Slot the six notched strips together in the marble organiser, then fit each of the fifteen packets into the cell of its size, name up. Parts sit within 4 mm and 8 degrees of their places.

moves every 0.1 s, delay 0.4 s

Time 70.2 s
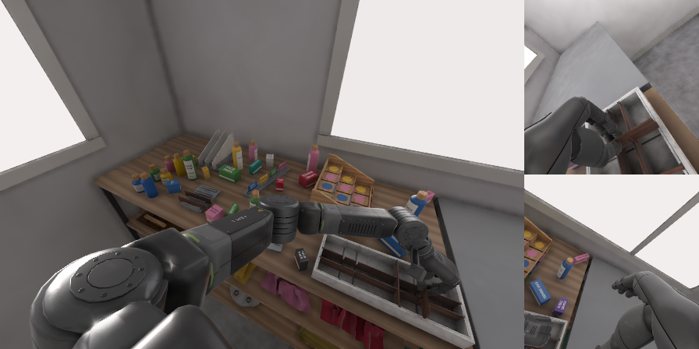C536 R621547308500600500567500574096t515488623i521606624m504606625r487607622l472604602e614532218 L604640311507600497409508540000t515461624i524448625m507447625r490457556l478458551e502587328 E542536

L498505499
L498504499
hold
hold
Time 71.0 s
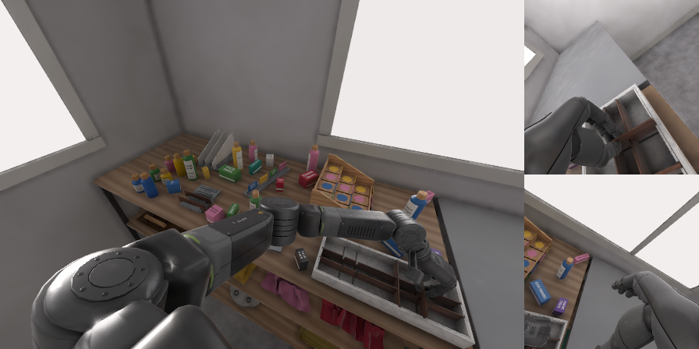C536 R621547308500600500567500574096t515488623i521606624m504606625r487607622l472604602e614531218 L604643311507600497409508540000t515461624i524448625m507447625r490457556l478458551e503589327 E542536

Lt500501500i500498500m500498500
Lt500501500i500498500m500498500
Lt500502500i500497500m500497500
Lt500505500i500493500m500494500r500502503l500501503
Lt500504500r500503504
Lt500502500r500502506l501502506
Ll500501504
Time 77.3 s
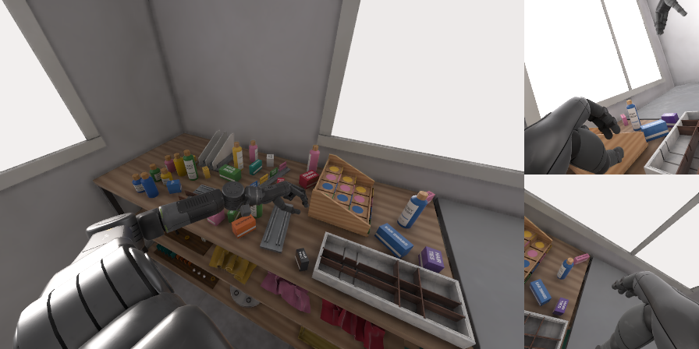C536 R622547308500600500567500574096t515488623i521606624m504606625r487607622l472604602e615532218 L523615365575565488436567463018t515470625i524437625m506437625r490460566l479461560e408596321 E542536

L445491524495492515500
L445492524496492517500
L445493524497491519500
L444495523498491519500
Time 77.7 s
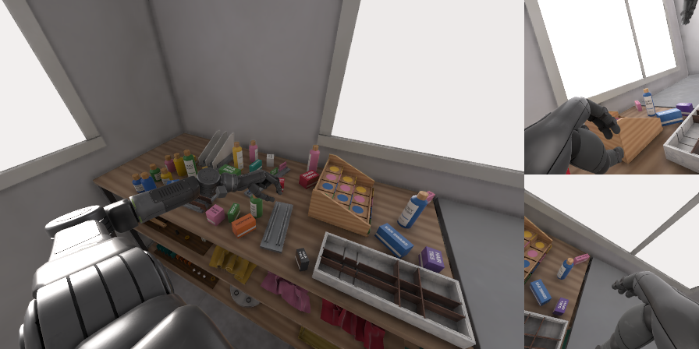C536 R622547308500600500567500574096t515488623i521606624m504606625r487607622l472604602e615532218 L502611375569572491434557451018t515470625i524437625m506437625r490460566l479461560e398586317 E542536

L443496523499490519500e493496491
L442498523499489519500e495505490
L442500522500489519500e497505493
L441503521501489518500e497505493
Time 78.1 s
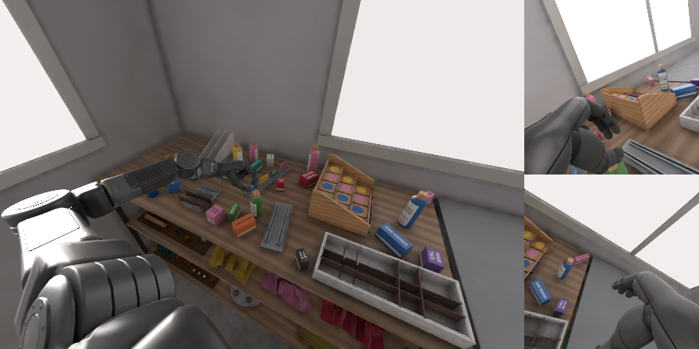C536 R622547308500600500567500574096t515488623i521606624m504606625r487607622l472604602e615532218 L481608384553585494430540442018t515470625i524437625m506437625r490460566l479461560e390572314 E542536

L442507519501489517500e498506494
L443511518501488515500
L444514517501488513500
L445521515502488511500
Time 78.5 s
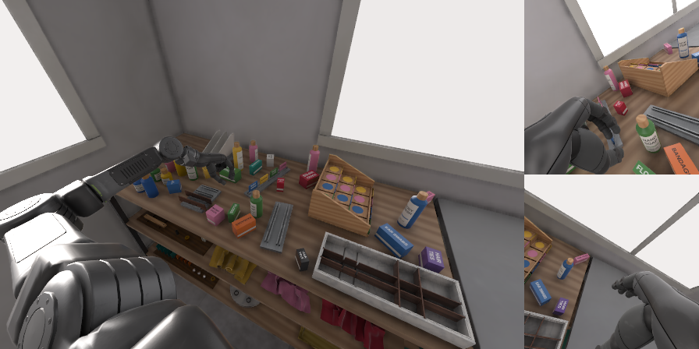C536 R622547308500600500567499574096t515488623i521606624m504606625r487607622l472604602e615532218 L459608393532595500430523432018t515470625i524437625m506437625r490460566l479461560e388572311 E542536

L449528513502488509500
L455537510502487506500
L463543508502487504500e498506493
L475543504501488502500
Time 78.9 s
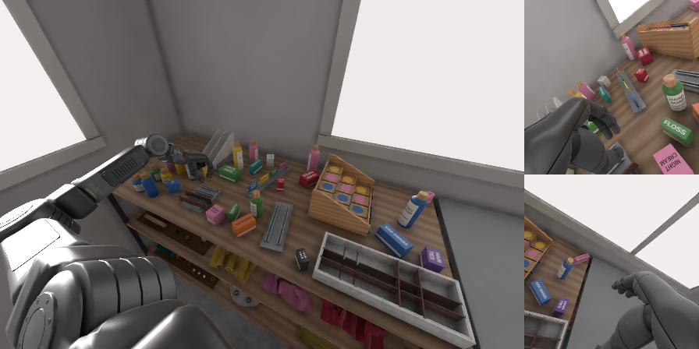C536 R622547308500600500567499574096t515488623i521606624m504606625r487607622l472604602e615532218 L436613401514599505438512422018t515470625i524437625m506437625r490460566l479461560e388574309 E542536

L485539501501490502500
L494529500501493501500
L498520499501496500500
L499510499500498500500
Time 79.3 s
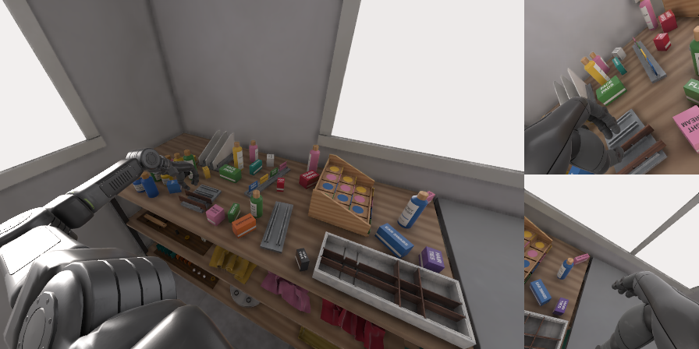C536 R622546308501600500567499574096t515488623i521606624m504606625r487607622l472604602e615532218 L419630405505600508453510412018t515470625i524437625m506437625r490460566l479461560e387577305 E542536

L500503499500499500500
hold
hold
hold
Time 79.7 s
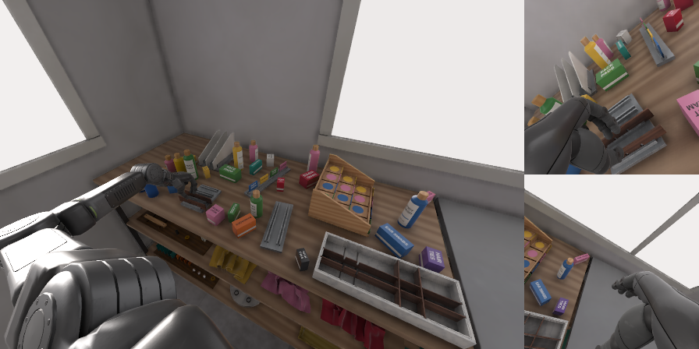C536 R622546308501600500567499574096t515488623i521606624m504606625r487607622l472604602e615532218 L417639405504599509458510410018t515470625i524437625m506437625r490460566l479461560e387579305 E542536

hold
L502499499
L502499498
hold
L501498499
hold
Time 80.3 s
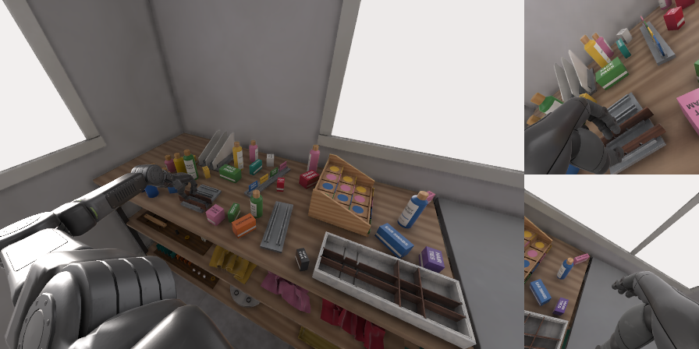C536 R622546308501600500567499574096t515488623i521606624m504606625r487607622l472604602e615532218 L417639405504600509459510409018t515470625i524437625m506437625r490460566l479461560e387579305 E542536

hold
L501505499
L501512498
L501516498
L501515499
